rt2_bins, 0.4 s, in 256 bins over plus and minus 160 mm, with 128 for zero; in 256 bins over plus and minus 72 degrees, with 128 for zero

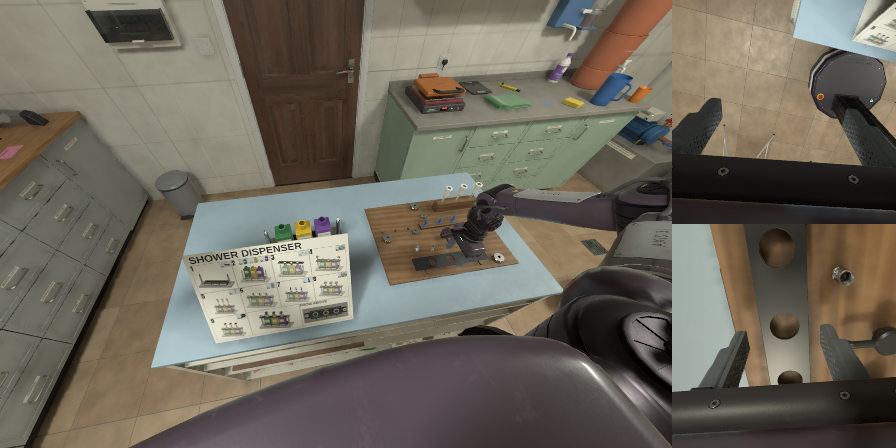R 387 -552 51, 0 0 -100, 99 -14 0, 64. L 325 484 457, 0 0 -100, 0 -100 0, 110. Base. Head -17 52. Camera 126 -23 753, 59 -18 -79, -30 -95 0

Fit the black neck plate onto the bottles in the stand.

0 128 130 128 128 128 128 107 128 128 128 128 128 128 0 128 128 128 128 128
